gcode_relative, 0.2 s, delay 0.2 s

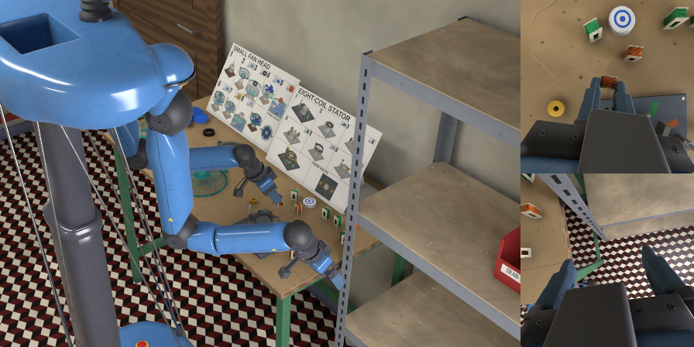R 387 -467 114, 50 0 -87, 0 -100 0, 94. L 539 -56 62, 48 -12 -87, -23 -97 0, 21. Base. Camera -591 -1430 1403, 50 65 -57, 79 -61 0

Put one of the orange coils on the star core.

T2 G91 G1 X-24.3 Y-13.1 Z29.4 A0.3 B-0.4 C4.5 S0.0
